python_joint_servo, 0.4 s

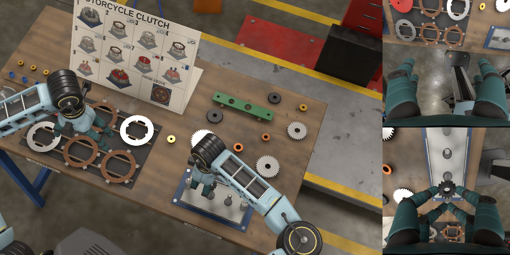R joints 92 38 -88 101 -88 92 71, 469 -120 114, 1 1 -100, -99 12 -1, 28, tips 19 -20 130, 19 24 130, -19 7 129, -19 -3 129. L joints 126 47 -97 99 -62 106 -36, 433 200 307, 0 0 -100, 0 -100 0, 112, tips 19 66 131, 19 -66 131, -19 -66 131, -19 66 131. Torso joints 684. Base. Camera -24 -207 1466, 43 11 -90, 28 -96 1
right.servo_j([1.605, 0.657, -1.540, 1.770, -1.544, 1.604, 1.237])
right.gripper.move(0.028)
right.move_thumb(0.019, -0.020, 0.130)
right.move_index(0.019, 0.024, 0.130)
right.move_middle(-0.019, 0.007, 0.129)
right.move_ring(-0.019, -0.003, 0.129)
left.servo_j([2.206, 0.826, -1.685, 1.720, -1.087, 1.847, -0.631])
left.gripper.move(0.112)
left.move_thumb(0.019, 0.066, 0.131)
left.move_index(0.019, -0.066, 0.131)
left.move_middle(-0.019, -0.066, 0.131)
left.move_ring(-0.019, 0.066, 0.131)
torso.move(0.684)
base.move(0.000, 0.000, 0.000)

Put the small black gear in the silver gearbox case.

right.servo_j([1.590, 0.852, -1.539, 1.871, -1.553, 1.608, 1.120])
right.gripper.move(0.013)
right.move_thumb(0.019, -0.007, 0.125)
right.move_index(0.019, -0.001, 0.121)
right.move_middle(-0.019, -0.012, 0.119)
right.move_ring(-0.019, 0.014, 0.118)
left.servo_j([2.206, 0.826, -1.685, 1.720, -1.088, 1.847, -0.632])
